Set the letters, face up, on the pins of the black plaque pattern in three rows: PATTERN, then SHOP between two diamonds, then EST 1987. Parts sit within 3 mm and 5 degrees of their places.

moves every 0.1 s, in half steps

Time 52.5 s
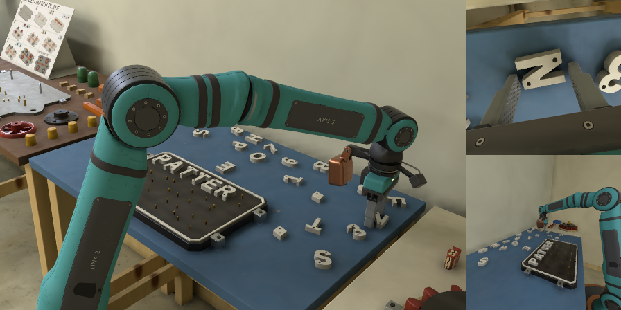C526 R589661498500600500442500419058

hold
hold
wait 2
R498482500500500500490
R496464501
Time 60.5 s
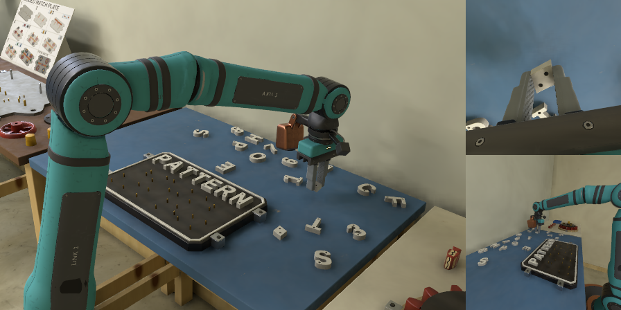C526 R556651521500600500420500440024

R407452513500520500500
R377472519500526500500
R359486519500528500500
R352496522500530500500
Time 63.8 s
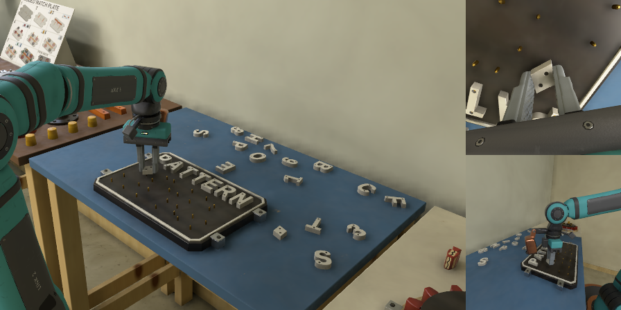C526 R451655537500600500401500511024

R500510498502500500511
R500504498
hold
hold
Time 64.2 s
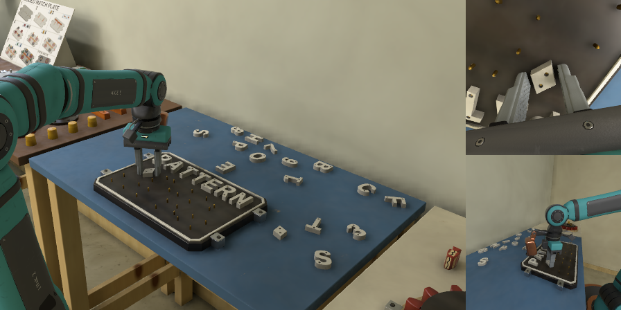C526 R451656537500600500401500511035

hold
hold
R500482498
R502466500
R509456509500496500500
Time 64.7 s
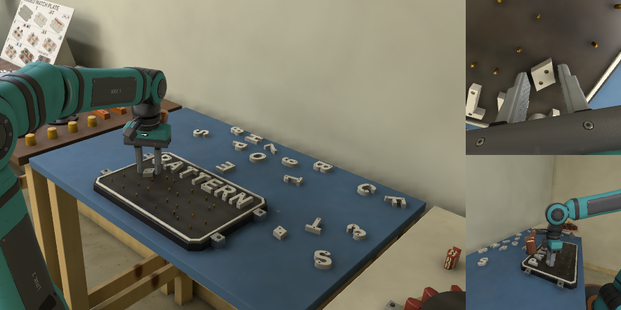C526 R451655537500600500401500511035

R521458521500492500500
R546468542500482500500
R569478563500474500510
R590488584500464500500
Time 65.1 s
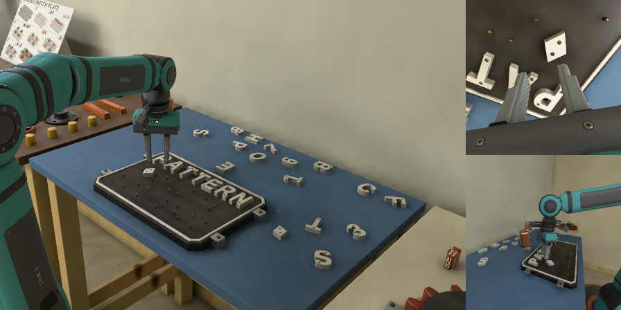C526 R458648544500600500400500502035

R604496599500460498500
R611498604500456498500
R613498606500456498500
R613498606500456500500
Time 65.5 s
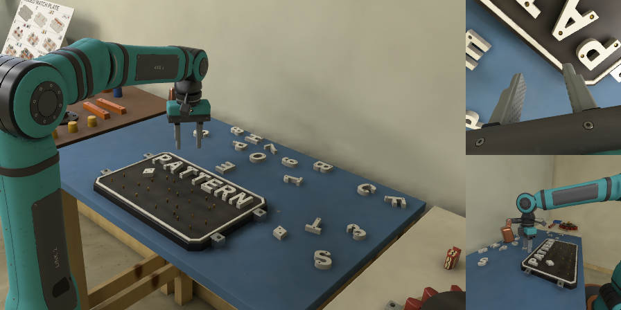C526 R478647563500600500403500476045

R613498606500456500500
R613498606500456500500
R611498606502456498500
R612498608502456498500
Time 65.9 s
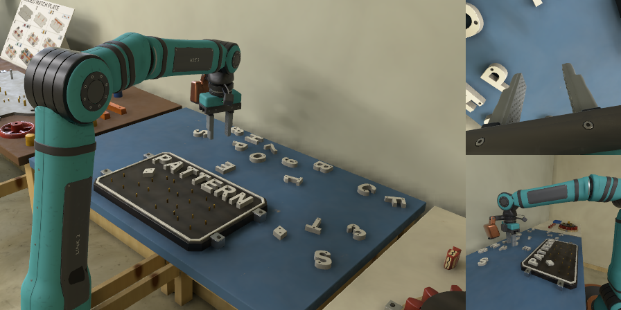C526 R498647582499600500414499450045

R609500606502456498500
R602508597500460500500
R590516584500464500500
R567522561500474498500
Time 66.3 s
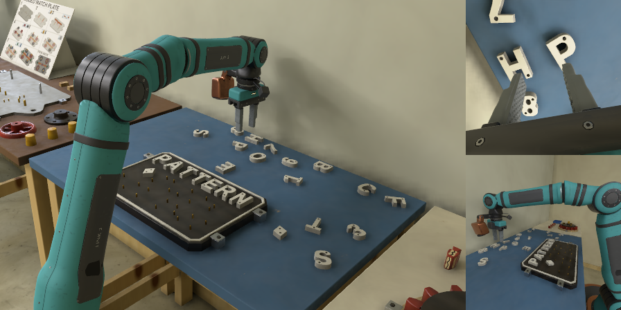C526 R517649601499600500429499429045

R542524541502482498500
R519516520
hold
hold
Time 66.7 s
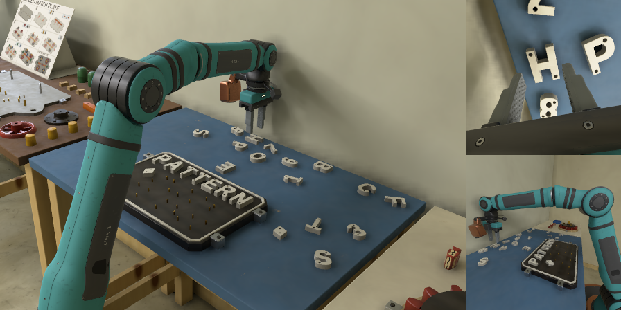C526 R523653606500600500435500424045

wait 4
R496496499
hold
hold
hold
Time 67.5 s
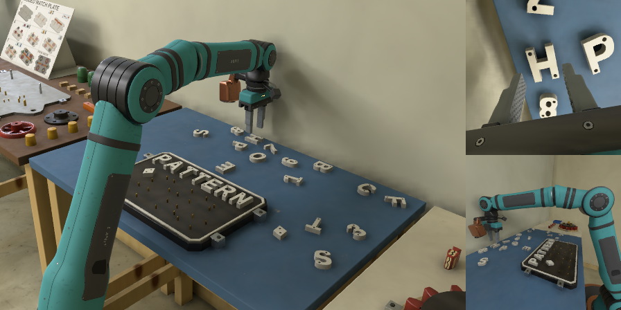C526 R523652606500600500435500424045

R500512498
R502528498
R502538498
R500538498
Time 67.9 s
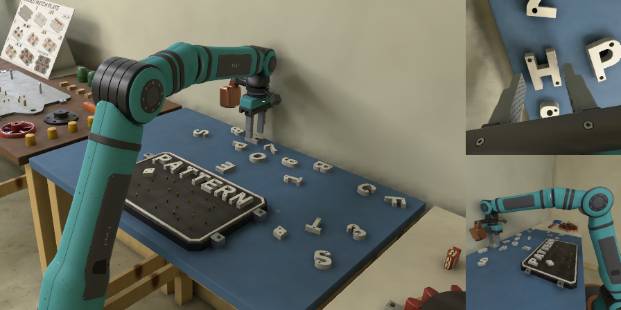C526 R523658606500600500435500424045

R498526498500498500500
R498516498
R498506498
hold
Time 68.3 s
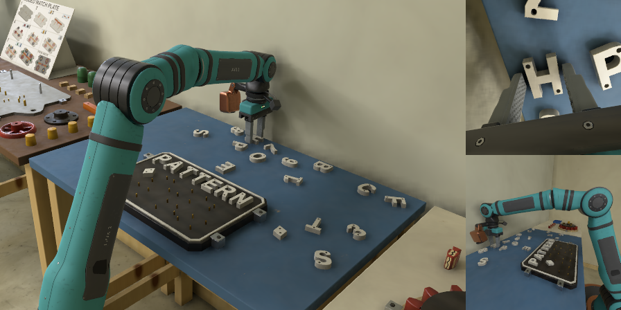C526 R523661606500600500436500423045

R498498498
R498498498500500500482
hold
hold
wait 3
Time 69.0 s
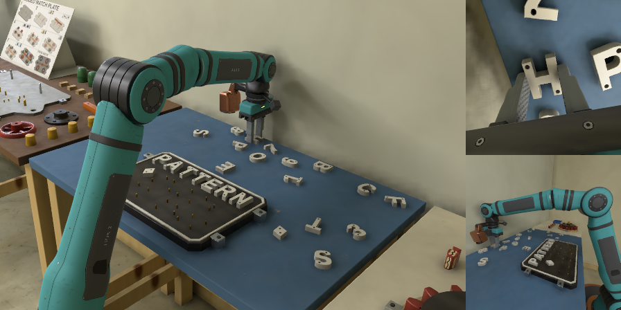C526 R523661606500600500436500423034

R498480498500500500490
R497462496500502500500
R490442489500506500500
R483434476500514500500
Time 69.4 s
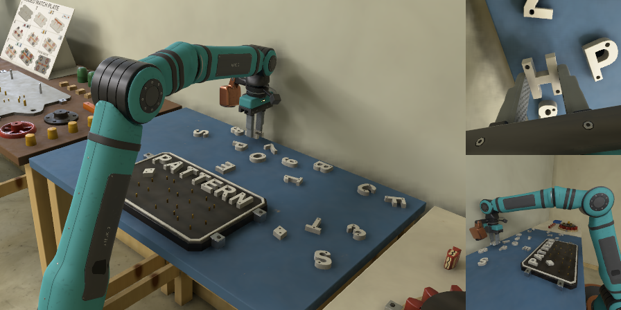C526 R523656605500600500435500424034

R467438452500526500500
R452450428500538500500
R436470404500550500500
R426486391500558500500
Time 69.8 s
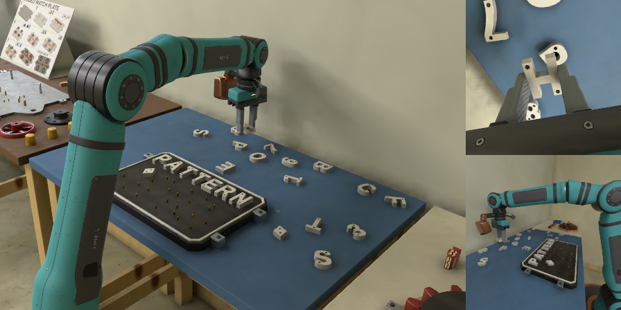C526 R516647594500600500420500440034

R422496386500562500500
R421498384500564500500
R421498384500564500500
R421498384500564500500
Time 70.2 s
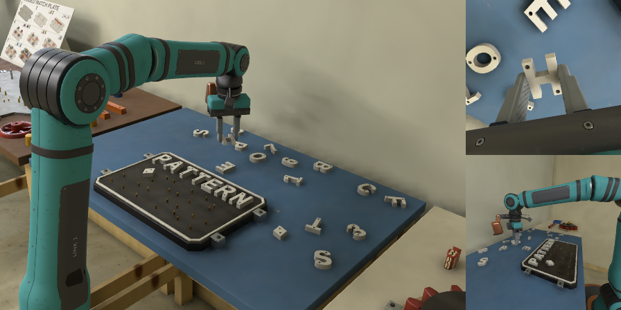C526 R500647571500600501402500481034

R421498384500564500500
R421496384498564500500
R421496384500564500500
R421498384500564500500
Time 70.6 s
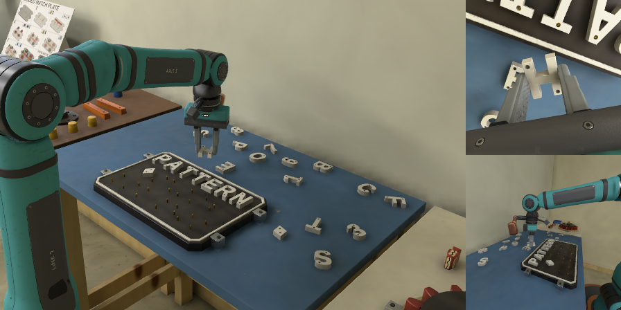C526 R486647550500600500402500521034

R421498384500564500500
R424498385500562502500
R429504393498558502500
R437510406498550500500
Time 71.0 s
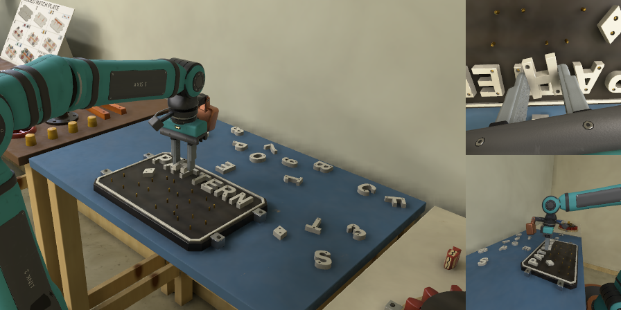C526 R473648530500600500417500556034

R454516430498538500500
R469516454500524500500
R485512476500512500500
hold
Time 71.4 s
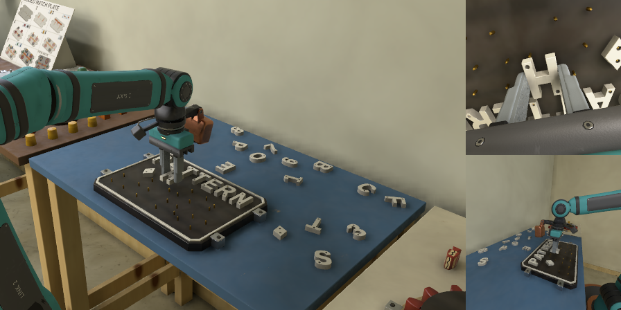C526 R468650522500600500426500567034

hold
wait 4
R502498498
hold
hold
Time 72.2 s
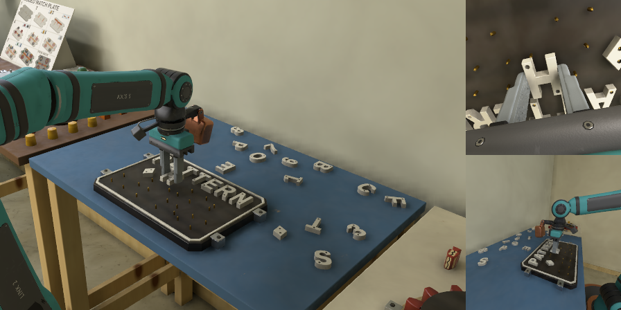C526 R468651522500600500426500568034

hold
R498504498
R496512499
R496518499
R498518500
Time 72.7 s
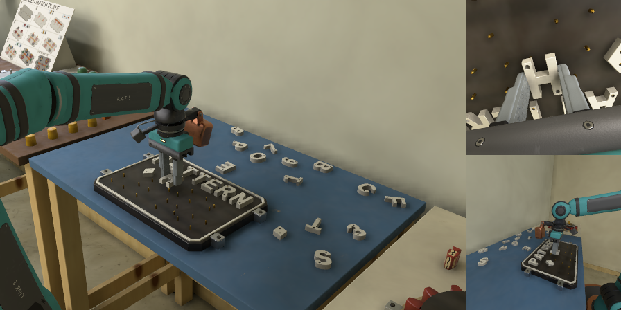C526 R468652522500600500426500568034

R500516500
R500514498
R500510498
R500506498500502500511
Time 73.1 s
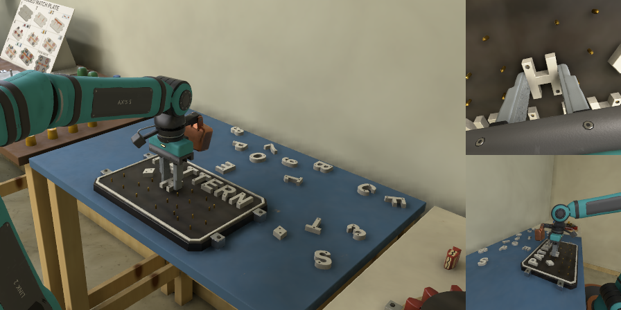C526 R468656522500600500426500568034

hold
R498500498
hold
hold
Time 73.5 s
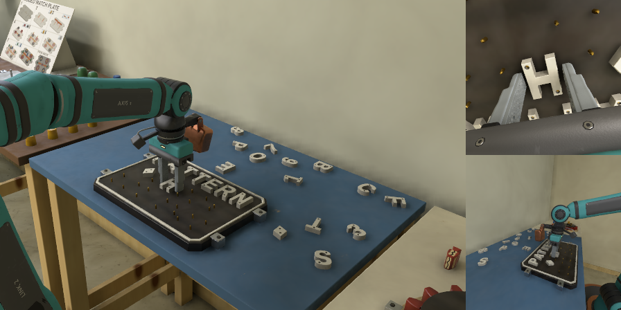C526 R467656522500600500427500568045

hold
R500482498
R500468500
R502458512500496500500
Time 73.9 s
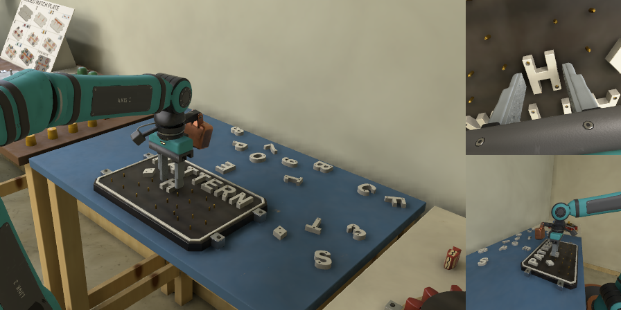C526 R468653522500600500427500568045

R504460528500494500500
R510468557500488500500
R514478585500484500513
R518488615500480500500
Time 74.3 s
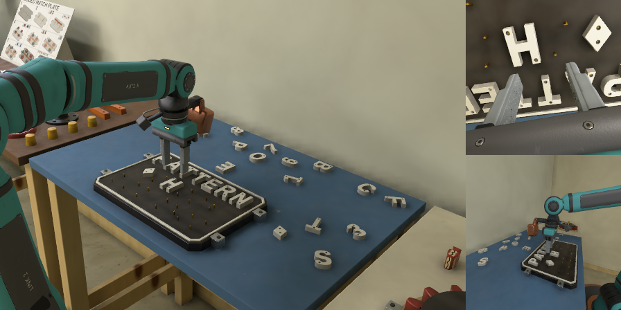C526 R469648534500600500422501562058

R520494632500476500500
R519498641500474502500
R522498642502474502500
R522498642502474500500
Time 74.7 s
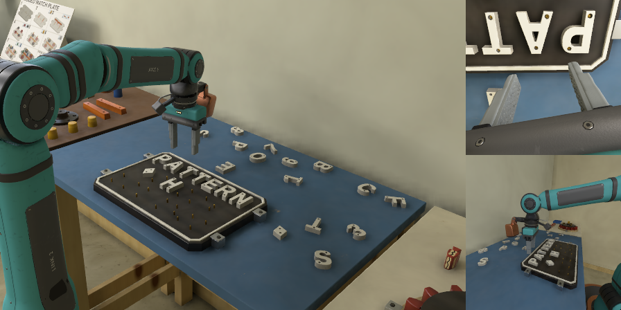C526 R473647559500600500413500549058

R522498642502474500500
R520498643500474500500
R522500642500474500500
R522498642502474500500
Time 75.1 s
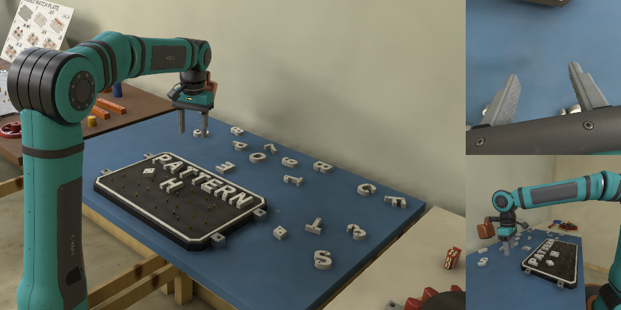C526 R477647585500600499406500534058

R521500640502474500500
R520506629502476500500
R517516613502478500500
R511524583502484500500
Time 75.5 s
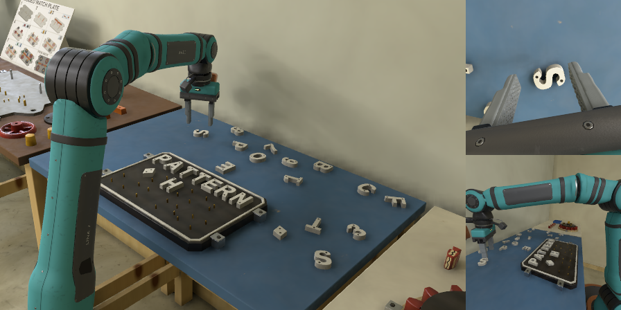C526 R480649606500600500402500521058

R507524553502490500500
R504516526
R501506508500498500500
R500500500
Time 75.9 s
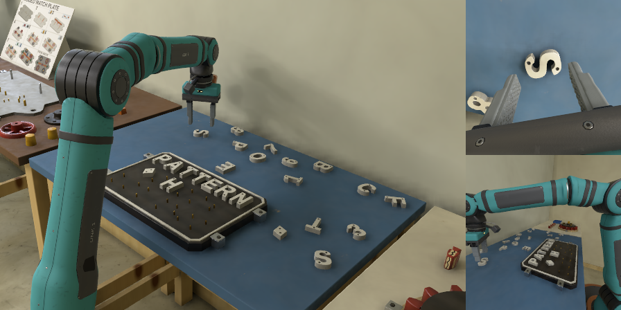C526 R481653614500600500401500516058

hold
hold
R500512498
R500526498
R500538498
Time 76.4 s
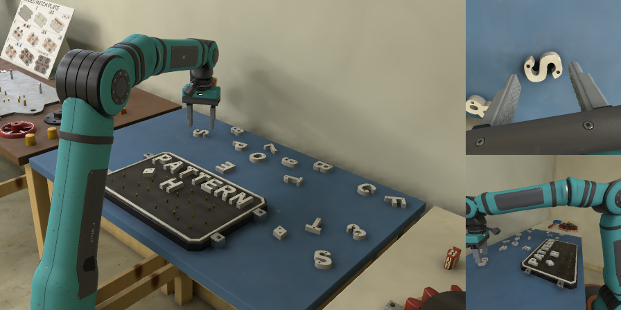C526 R481655613500600500401500516058

R500538498
R499528496
R500516498
R500506498
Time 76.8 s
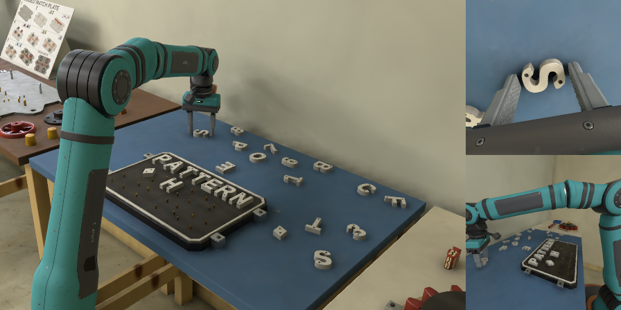C526 R481661613500600500401500516058

hold
hold
R500496498500500500482
hold
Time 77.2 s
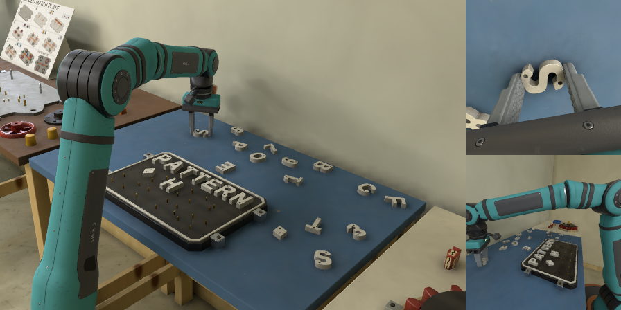C526 R482661613500600500401500516047

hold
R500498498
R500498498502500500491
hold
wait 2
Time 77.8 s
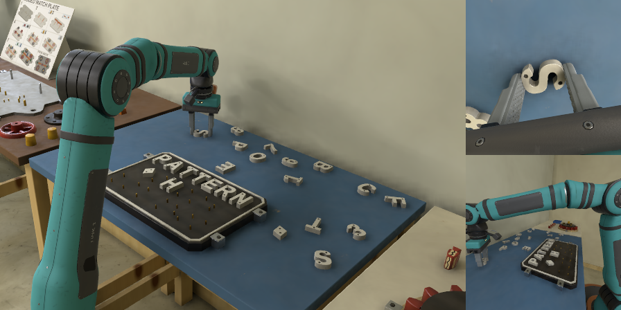C526 R482661613500600500401500516046

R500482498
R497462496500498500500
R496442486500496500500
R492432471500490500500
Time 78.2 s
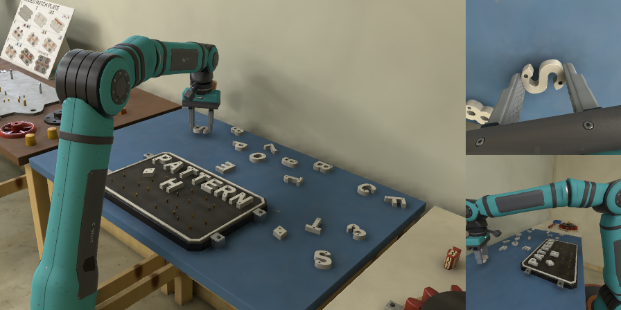C526 R481656613500600500401500515047

R486438445500482500500
R477452418500474500500
R471472393500466500500
R467486377498460500500
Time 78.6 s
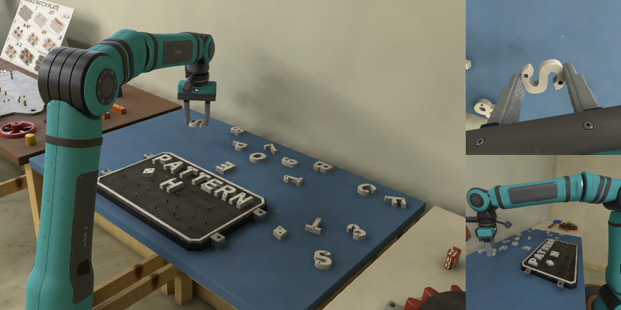C526 R478647600500600501400500500046

R464496370498456500500
R464498368498456500500
R463498366500456500500
R463498366500456500500
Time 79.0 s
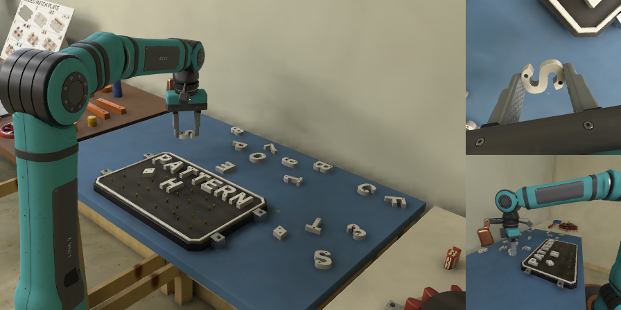C526 R472647577500600500404500473046

R463498366500456500500
R466498367498456500500
R466496367498456500500
R466498369498456500500
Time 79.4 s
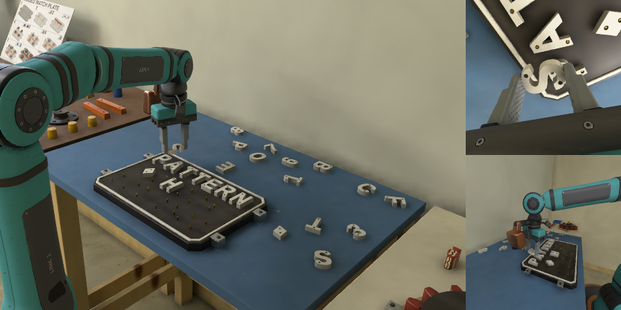C526 R466647553500600500415501447046

R467502379500460500500
R471510395500466500500
R477516422498474500500
R485518448498482500500
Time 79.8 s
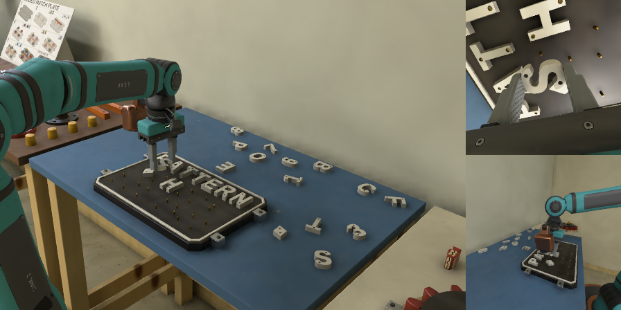C526 R461648535500600501428501431046

R492512473
hold
hold
hold
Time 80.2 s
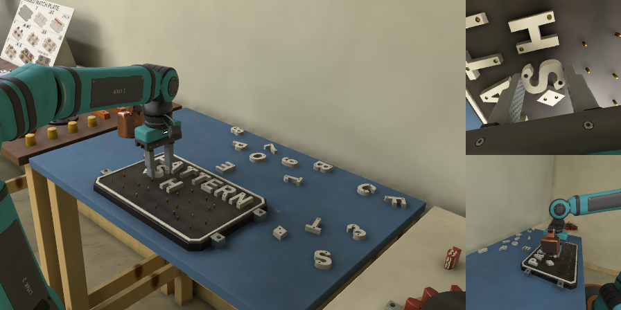C526 R459651530500600500432500427046

R498504500
R496512501
R496518499
R498520498
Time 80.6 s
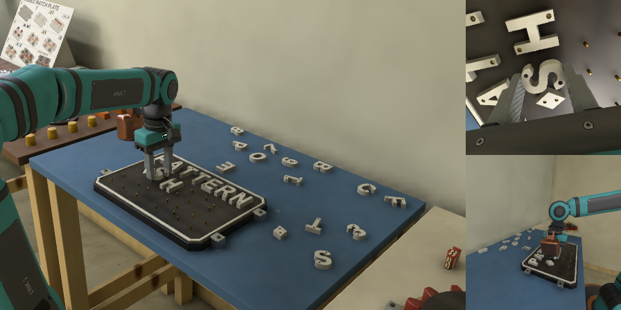C526 R459653530500600500432500427046

R500518498
R500514498
R500510498
R500506498500500500512
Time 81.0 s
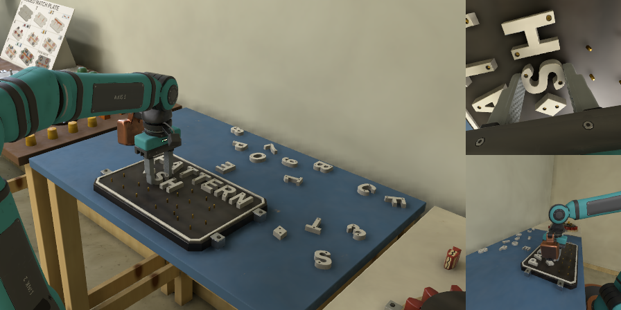C526 R459656530500600500432500427047

hold
hold
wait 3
R498484498
R500468500
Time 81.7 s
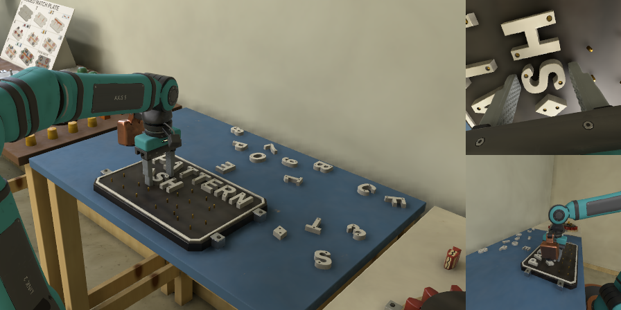C526 R459656530500600500432500427058

R509458507500502500500
R524458515
R549468532500506500500
R573476548500510500500
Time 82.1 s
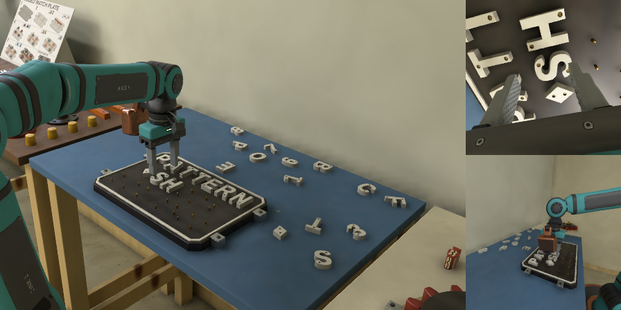C526 R462649532500600500431500427058

R596488564500512500500
R611494572500514500500
R618498577500514500500
R620498578500516498500
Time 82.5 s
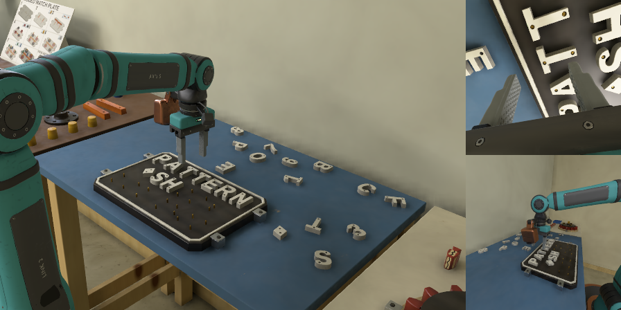C526 R482647545499600500425499434058

R620498578502516498500
R620498578502516498500
R620498578502514498500
R618500579500514498500
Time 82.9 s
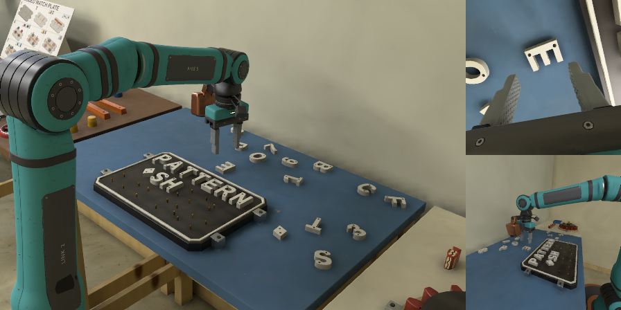C526 R504647560500600500419500442058

R607508572500514498500
R594516564500512500500
R569522547502510500500
R545524530
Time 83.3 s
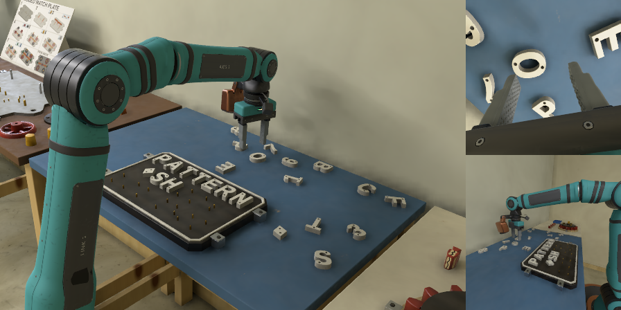C526 R521650572499600500415499448058

R522516513
hold
R500498500500500498500
hold
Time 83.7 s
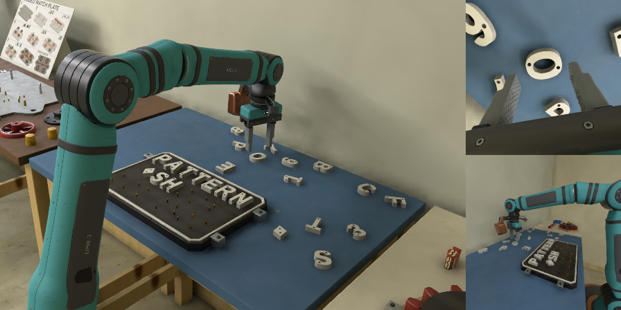C526 R524653574500600500414500449058

hold
hold
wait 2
R496498501
hold
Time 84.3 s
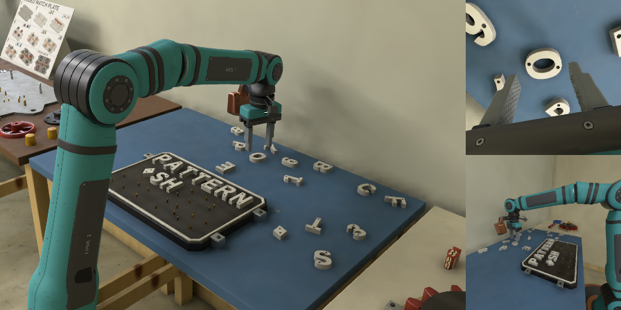C526 R524652574500600500414500449058

hold
R498496498
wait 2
R497512496
R499528496
R499538496
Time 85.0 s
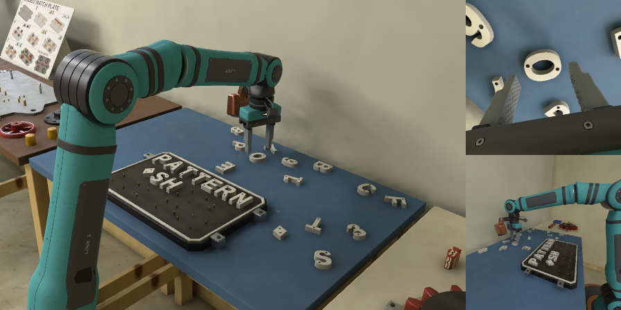C526 R524654574500600500414500449058

R500538498
R498528498
R498516498
hold
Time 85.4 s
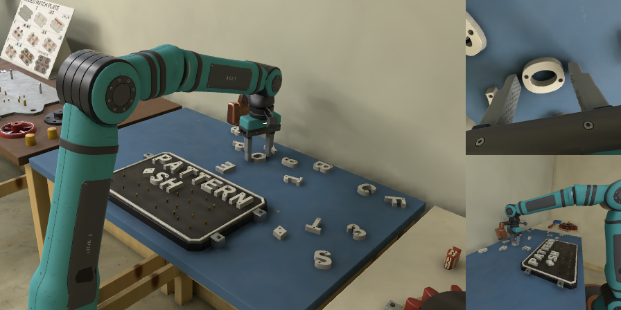C526 R524661574500600500414500449058

R498500498
hold
R498498498500502500481
hold
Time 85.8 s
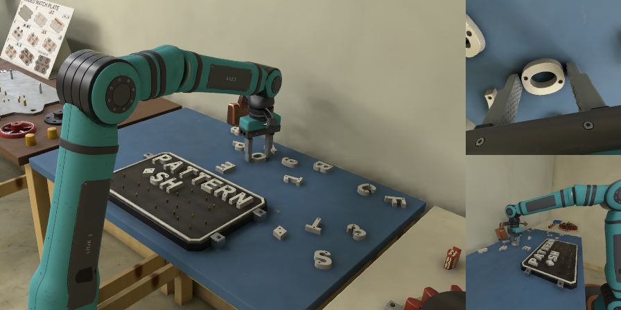C526 R524661574500600500414500450047

hold
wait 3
R498480500500500500490
R496462499
R490442489500498500500
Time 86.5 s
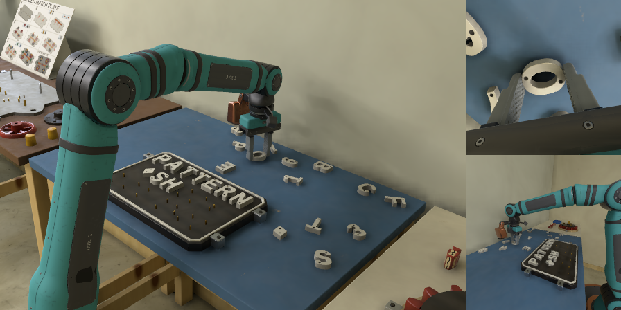C526 R524660574500600500413500450047

R481434476500496500500
R461440453500492500500
R444452431500490500500
R425470409500488500500
